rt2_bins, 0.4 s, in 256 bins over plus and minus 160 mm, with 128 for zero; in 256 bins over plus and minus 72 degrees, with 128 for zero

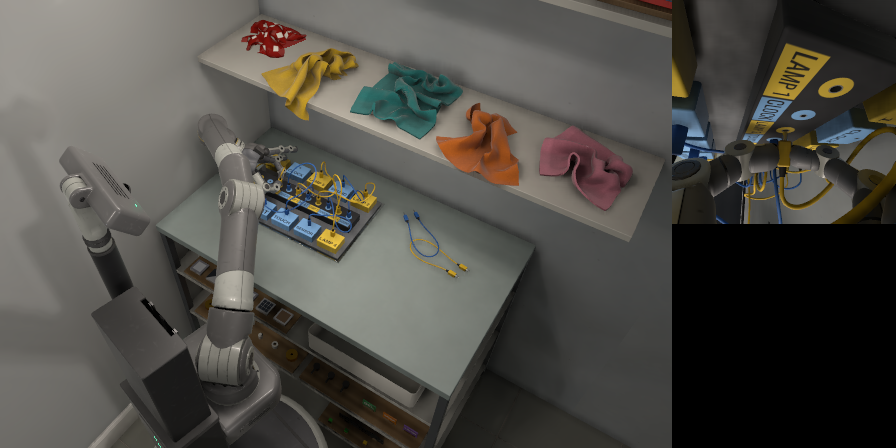R 588 426 59, 46 -57 -68, 83 56 8, 6, tips 0 -16 156, 30 123 159, 0 14 159, -30 125 156. Base. Camera -233 -691 1381, 46 48 -74, 73 -69 0

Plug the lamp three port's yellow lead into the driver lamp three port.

0 128 129 125 128 128 128 255 128 128 128 128 128 128 128 128 128 128 128 128 128 128 128
